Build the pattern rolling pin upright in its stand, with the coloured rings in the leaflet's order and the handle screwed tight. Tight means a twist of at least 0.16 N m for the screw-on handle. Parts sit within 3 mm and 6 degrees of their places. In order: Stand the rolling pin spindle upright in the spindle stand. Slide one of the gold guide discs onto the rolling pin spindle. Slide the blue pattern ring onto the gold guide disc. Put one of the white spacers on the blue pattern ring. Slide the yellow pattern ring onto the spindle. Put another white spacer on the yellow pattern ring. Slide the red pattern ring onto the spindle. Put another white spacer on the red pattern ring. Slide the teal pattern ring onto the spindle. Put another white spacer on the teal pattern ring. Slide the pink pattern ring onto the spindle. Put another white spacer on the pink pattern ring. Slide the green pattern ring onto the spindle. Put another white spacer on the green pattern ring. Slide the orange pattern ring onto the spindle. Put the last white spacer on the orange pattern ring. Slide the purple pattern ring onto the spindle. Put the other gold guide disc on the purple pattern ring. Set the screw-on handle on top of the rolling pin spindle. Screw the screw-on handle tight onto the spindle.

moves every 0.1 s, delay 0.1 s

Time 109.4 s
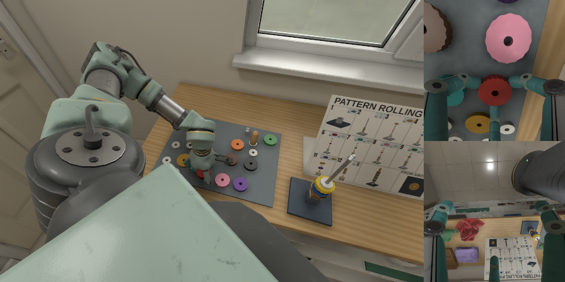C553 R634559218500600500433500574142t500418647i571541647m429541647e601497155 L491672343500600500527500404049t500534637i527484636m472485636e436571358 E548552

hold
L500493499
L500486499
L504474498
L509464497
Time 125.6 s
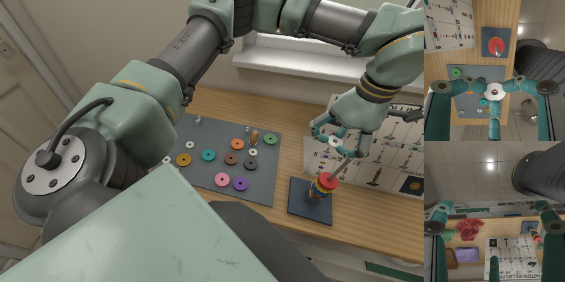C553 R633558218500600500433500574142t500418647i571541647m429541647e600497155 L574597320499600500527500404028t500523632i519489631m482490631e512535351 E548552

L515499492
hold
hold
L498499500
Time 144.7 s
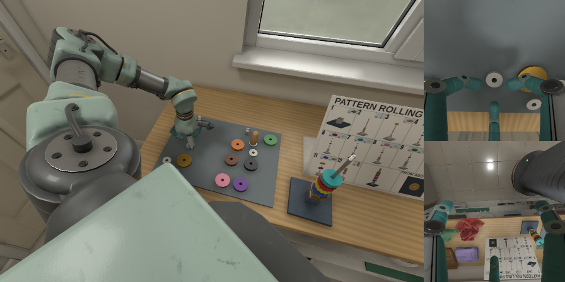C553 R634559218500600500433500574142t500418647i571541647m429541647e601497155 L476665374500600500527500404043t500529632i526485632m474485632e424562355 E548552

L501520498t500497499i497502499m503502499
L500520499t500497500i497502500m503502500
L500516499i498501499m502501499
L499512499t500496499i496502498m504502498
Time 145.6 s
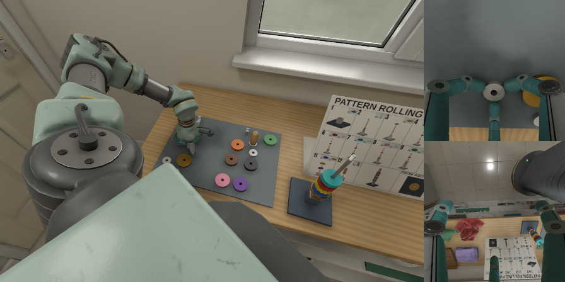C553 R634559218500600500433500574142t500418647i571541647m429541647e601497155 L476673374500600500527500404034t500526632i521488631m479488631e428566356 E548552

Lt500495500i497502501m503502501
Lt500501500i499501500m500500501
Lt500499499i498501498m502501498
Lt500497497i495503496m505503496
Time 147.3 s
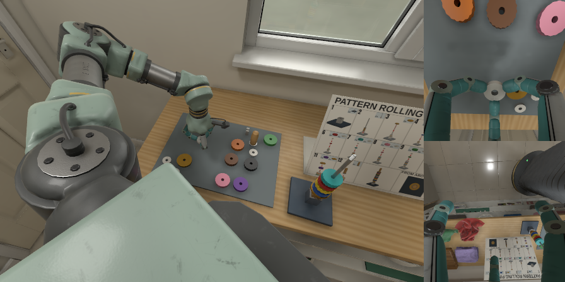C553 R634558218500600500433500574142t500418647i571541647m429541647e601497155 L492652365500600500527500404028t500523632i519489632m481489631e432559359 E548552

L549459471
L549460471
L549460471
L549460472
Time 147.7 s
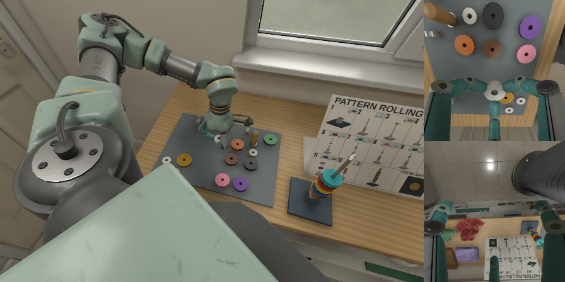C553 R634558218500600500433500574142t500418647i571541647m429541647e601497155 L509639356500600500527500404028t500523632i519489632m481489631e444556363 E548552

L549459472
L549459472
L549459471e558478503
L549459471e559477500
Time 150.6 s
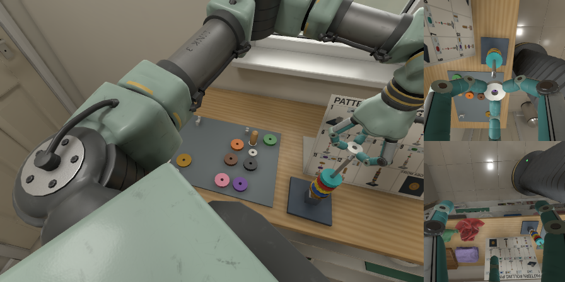C553 R633559218500600500433500574142t500418647i571541647m429541647e600497155 L579598318500600500527500404028t500523632i519490632m481490631e516534349 E548552

L503502499
L507506499
L509511498
L506515499
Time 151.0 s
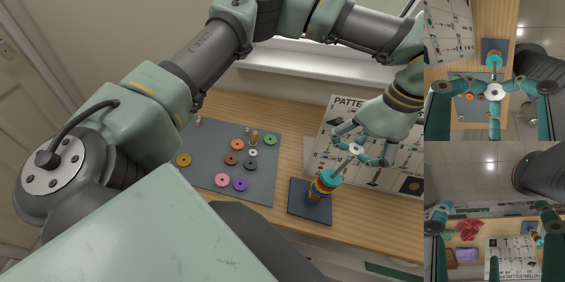C553 R633559218500600500433500574142t500418647i571541647m429541647e600497155 L581599318500600500527500404028t500523632i519490632m481490631e517535348 E548552

L502518500
L500520500
L499523500
L498528499
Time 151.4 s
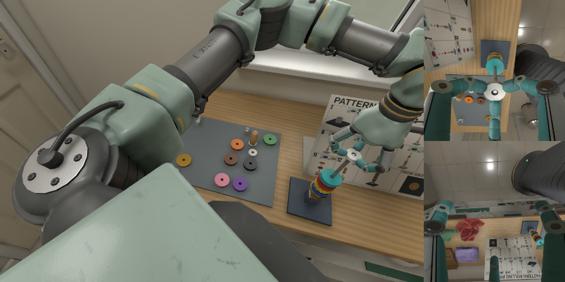C553 R633559218500600500433500574142t500418647i571541647m429541647e600497155 L582606318500600500527500404028t500523632i519490632m481490631e519540348 E548552

L498537500
L498544500
L498540500
L498530500t500497498i496504497m504502498
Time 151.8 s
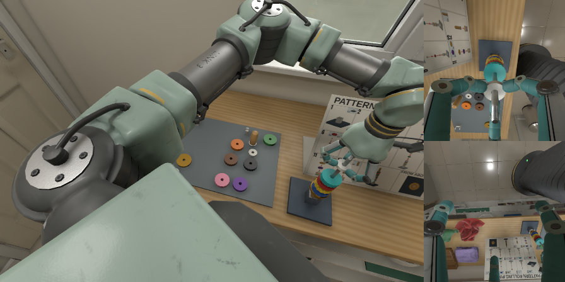C553 R633559218500600500433500574142t500418647i571541647m429541647e600497155 L582618317500600500527500404028t500523632i519490632m481490631e520546348 E548552

L498517500t500499499i499501499m501501499
L498507500500500500500t500501500i501499500m499500500
Lt500502500i502498500m498499500
Lt500503500i503498500m497498500
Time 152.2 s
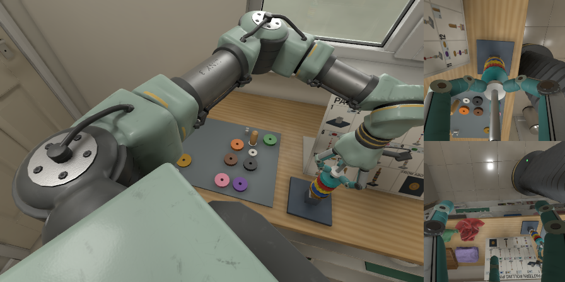C553 R633559218500600500433500574142t500418647i571541647m429541647e600497155 L582624317500600500527500404031t500524632i520489632m480489632e520551348 E548552

Li502499500
hold
Li501499500
Lm499499501
Lt500500501i501499501
hold
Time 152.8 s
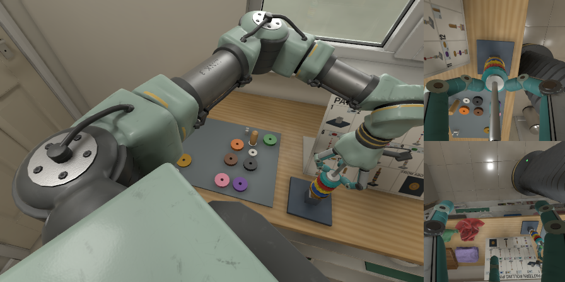C553 R633559218500600500433500574142t500418647i571541647m429541647e600497155 L582624317500600500527500404037t500527633i523487633m477487633e520551348 E548552

hold
L493496501t500507502i507496504m493495504
L487493503t500510506i510494508m489493508
L474486506t500510507e480496514
L462480508
L449478509t500504503i502499501
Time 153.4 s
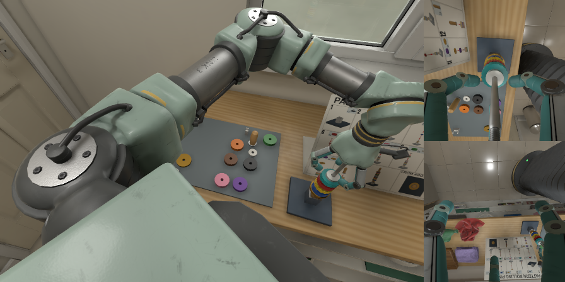C553 R633559218500600500433500574142t500418647i571541647m429541647e600497155 L577622319500600500527500404059t500537639i532481640m467481640e514550352 E548552

L440481508t500501501
L435492504
L433503501t500499499
L434516499
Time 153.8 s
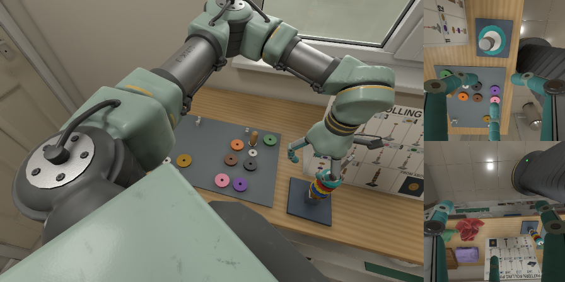C553 R633559218500600500433500574142t500418647i571541647m429541647e601497155 L562617321500600501527500404061t500538641i533481641m466480640e503547358 E548552

L436525500t500501500
L438531504
L441535508
L444539512
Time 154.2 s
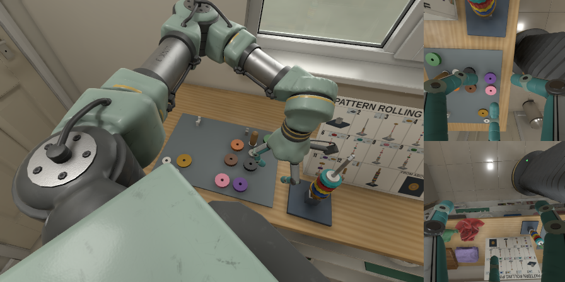C553 R633559218500600500433500574142t500418647i571541647m429541647e601497155 L538626321500600500527500404062t500539641i533481641m466480640e482554364 E548552

L448542515
L452545518
L455547520
L459549521
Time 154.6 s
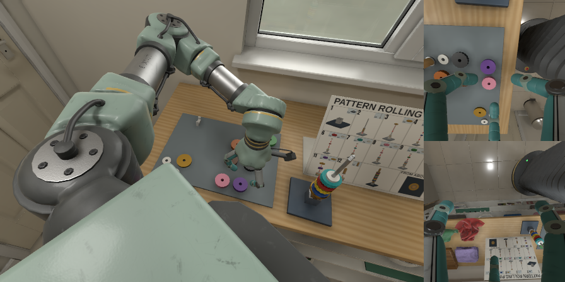C553 R634559218500600500433500574142t500418647i571541647m429541647e601497155 L522640326500600500527500404062t500539641i534481641m466480640e465561365 E548552

L463549521
L470546517
L477542513
L486534508
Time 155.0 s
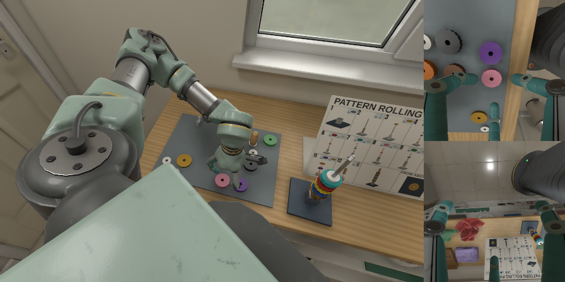C553 R634559218500600500433500574142t500418647i571541647m429541647e601497155 L510656333500600500527500404062t500539641i534481641m466480640e454568363 E548552

L492525504
L497514501
hold
hold
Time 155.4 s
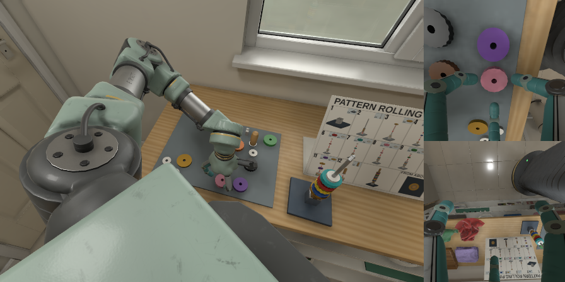C553 R634559218500600500433500574142t500418647i571541647m429541647e601497155 L508664334499600500527500404062t500539641i534481641m466480640e453571363 E548552

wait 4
L500498499
hold
hold
L500505499
L500511499499500499500
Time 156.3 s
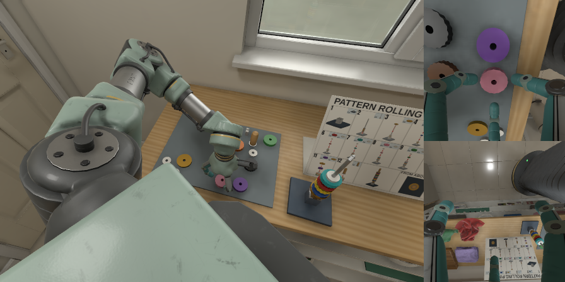C553 R634559218500600500433500574142t500418647i571541647m429541647e601497155 L508665334500600500527500404062t500539641i534481641m466480640e454572363 E548552

L500515499
L499515500t500498498i498501497m503502497
L499512500t500497499i498501499m503502499
L499509500t500495499i494503499m506504499
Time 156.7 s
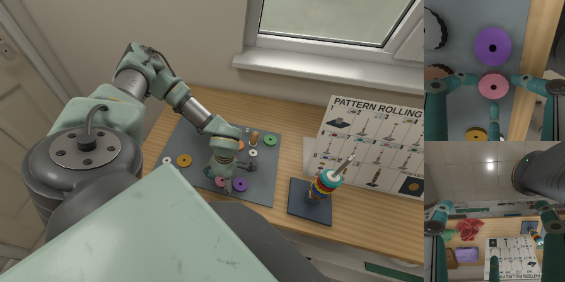C553 R634559218500600500433500574142t500418647i571541647m429541647e601497155 L508669334500600499527499404059t500538640i532481639m468481639e454575362 E548552

L499506499t500498497i497501496m502501496
L499505499t500498498i499501499m500500499
Lt500499501i497502499m503501499
Lt500496501i494504499m507504499
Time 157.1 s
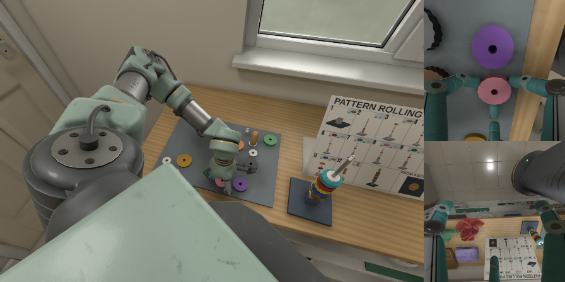C553 R634559218500600500433500574142t500418647i571541647m429541647e601497155 L508672334500600499527499404053t500535637i530483637m470483637e455576362 E548552

Li493504498
Lt500495499i493504496m507504496
Lt500495497
hold
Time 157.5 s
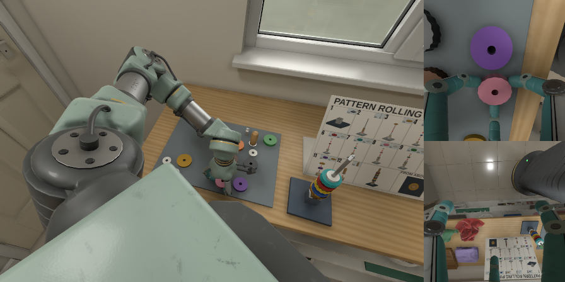C553 R634559218500600500433500574142t500418647i571541647m429541647e601497155 L508672334501600499527499404050t500534639i528484637m472484637e455576362 E548552

hold
hold
hold
hold
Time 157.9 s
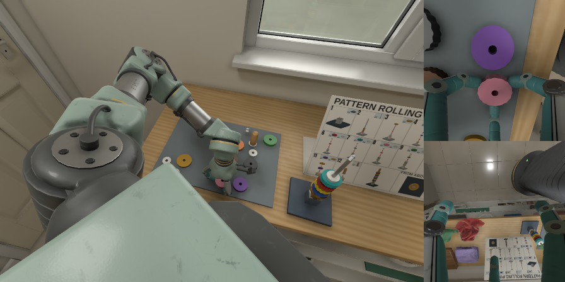C553 R634559218500600500433500574142t500418647i571541647m429541647e601497155 L508672334500600499527499404050t500534637i528484636m472484636e455576362 E548552

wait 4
L498494500
L499486500
L502474499
L507464497
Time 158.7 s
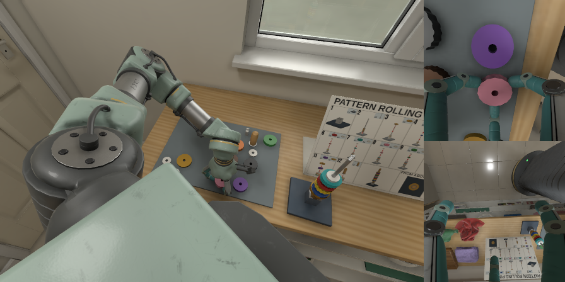C553 R634559218500600500433500574142t500418647i571541647m429541647e601497155 L508671334500600499527499404050t500534637i528484636m472484636e454575362 E548552

L517455495
L526449493
L534445491
L538443490
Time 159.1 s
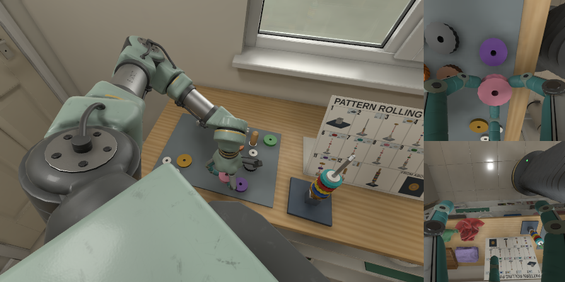C553 R634559218500600500433500574142t500418647i571541647m429541647e601497155 L513658333501600499527499404050t500534637i528484636m472484636e456569363 E548552

L539443490
L539443490501500501500
L539443490e543466501
L539443490
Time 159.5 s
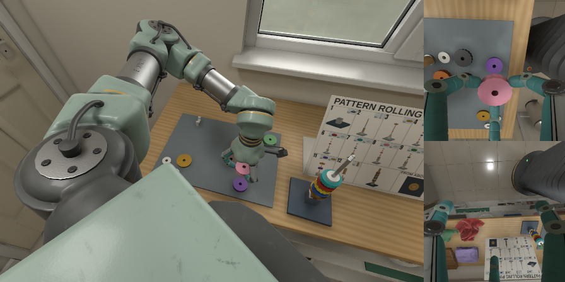C553 R634559218500600500433500574142t500418647i571541647m429541647e601497155 L525640330500600500527500404050t500534637i528484636m472484636e467561365 E548552

L539443490
L539443490
L540444490
L542447489
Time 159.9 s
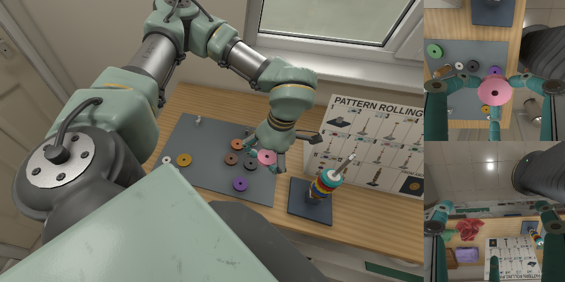C553 R634558218500600500433500574142t500418647i571541647m429541647e600497155 L540618327500600500527500404050t500534637i528484636m472484636e483545364 E548552

L545450488
L548455487
L549461487t500494498i495504498m505503498
L549469488
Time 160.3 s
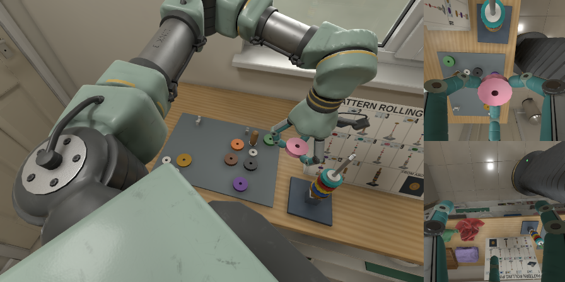C553 R633558218500600500433500574142t500418647i571541647m429541647e600497155 L555602323499600500527500404050t500534637i528484636m472484636e498536358 E548552

L548477488
L546485489
L537491491
L526496494
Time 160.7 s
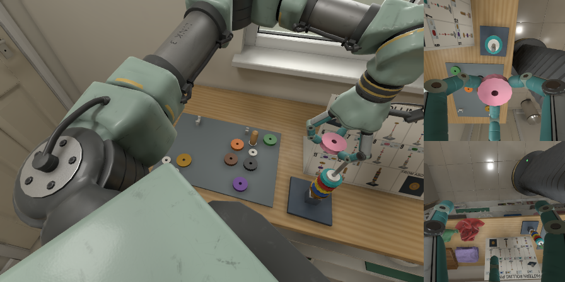C553 R633559218500600500433500574142t500418647i571541647m429541647e600497155 L572595320499600500527500404050t500534637i528484636m472484636e511532351 E548552

L514498496
hold
hold
hold
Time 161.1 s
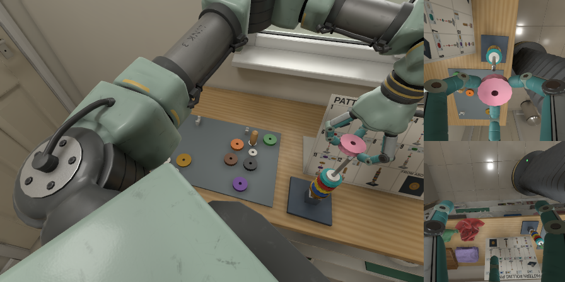C553 R633559218500600500433500574142t500418647i571541647m429541647e600497155 L577595318499600500527500404050t500534637i528484636m472484636e514531349 E548552

hold
hold
L503502500
L508506499
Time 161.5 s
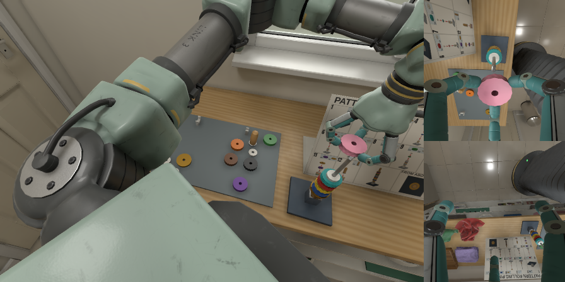C553 R633558218500600500433500574142t500418647i571541647m429541647e600497155 L577595318500600500527500404050t500534637i528484636m472484636e514532349 E548552

L512511498
L513514498
L509517498
L504518499
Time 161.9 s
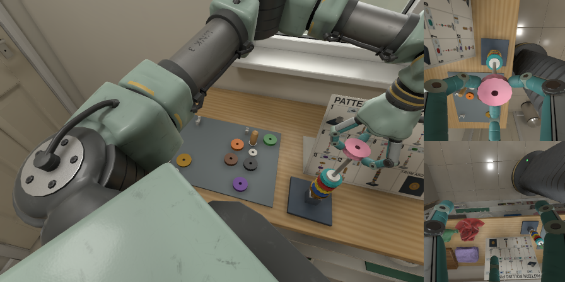C553 R633558218500600500433500574142t500418647i571541647m429541647e600497155 L581598318499600500527500404050t500534637i528484636m472484636e517534348 E548552

L500518499
L499519500
L498525500
L498531500
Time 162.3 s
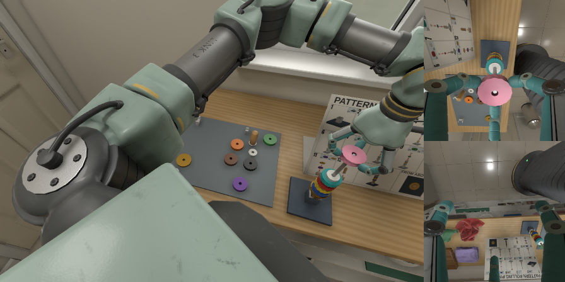C553 R633558218500600500433500574142t500418647i571541647m429541647e600497155 L582606318500600500527500404050t500534637i528484636m472484636e519539347 E548552

L498540500
L499544500
L499539500
L498529500t500494497i496503499m504503499
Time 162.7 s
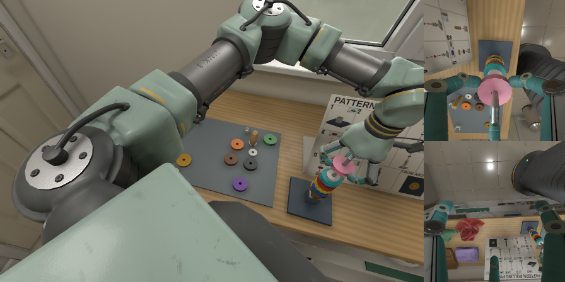C553 R633558218500600500433500574142t500418647i571541647m429541647e600497155 L582620318499600500527500404050t500534637i528484636m472484636e520548348 E548552

L498515500t500498500i499501500m501501500
L498506500t500501501i501500501m499500501
Lt500503503i502499503m498499503
Lt500501502
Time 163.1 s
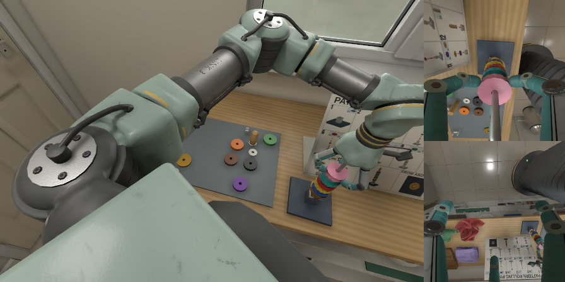C553 R633558218500600500433500574142t500418647i571541647m429541647e600497155 L582624317500600500527500404052t500535638i530484637m471484637e520550348 E548552

hold
Lt500500501i499500500
Lt500501500i500500499
Lt500502500
Li501499500m499499500
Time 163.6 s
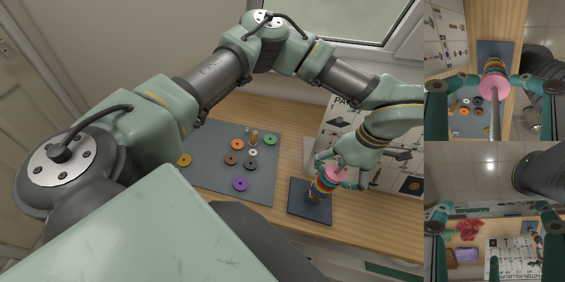C553 R633558218500600500433500574142t500418647i571541647m429541647e600497155 L582624318500600500527500404056t500537640i531483639m469483640e520551348 E548552

hold
Li501499500
Lt500500499i501499500
Li501499500m499499499
hold
Lm499499500
L498498500
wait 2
L496493501
L493487502
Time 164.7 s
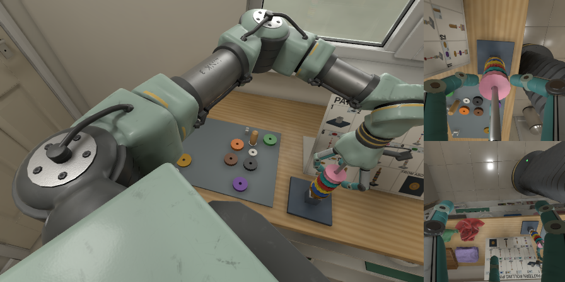C553 R633558218500600500433500574142t500418647i571541647m429541647e600497155 L582624318500600500527500404059t500537639i532482639m467481639e520550348 E548552

L482483505
L469483509t500498498i497502495m504502495
L453485514t500495494i496502494m504503494e461492524
L441488518m504502494e450495528
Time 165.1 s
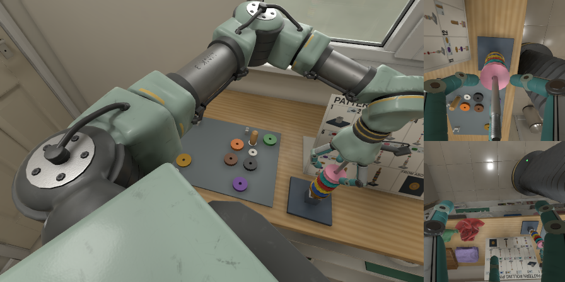C553 R633559218500600500433500574142t500418647i571541647m429541647e600497155 L576619320500600500527500404055t500536638i530483637m470482637e512547353 E548552

L433490520i496502497m504502497
L431493520
L431497520t500499500
L431502519t500498500
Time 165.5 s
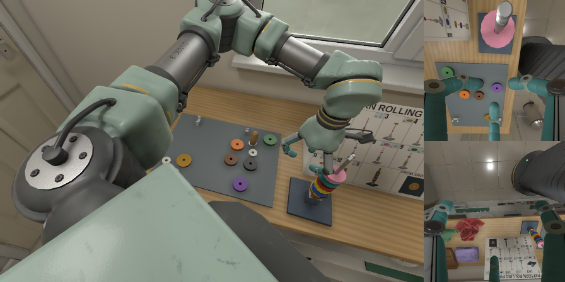C553 R633559218500600500433500574142t500418647i571541647m429541647e600497155 L558617325500600500527500404046t500532633i526485633m473484633e498546360 E548552

L432507520t500501502i499501500m502501500
L432512520t500499500i496503498m505503498
L432517520t500501500i499501500m501501500
L433520519t500497498i497502499m503502499
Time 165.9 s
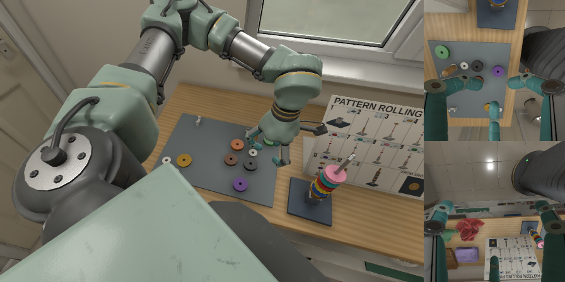C553 R633559218500600500433500574142t500418647i571541647m429541647e601497155 L533620332500600500527500404041t500532634i524487632m477486632e469547366 E548552

L434523518t500498499i502498501m497499501
L436525518
L437527518
L437528518
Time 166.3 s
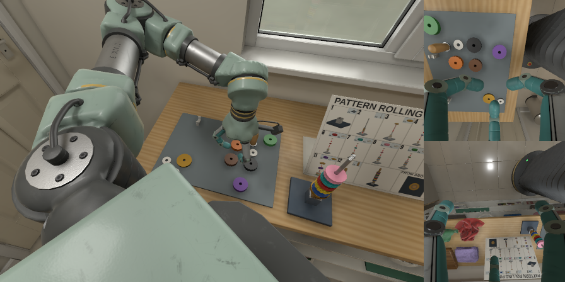C553 R634559218500600500433500574142t500418647i571541647m429541647e601497155 L512628339500600500527500404042t500530633i525486632m475486632e446552363 E548552

L437529518
L437530518
L438530518
L438530518
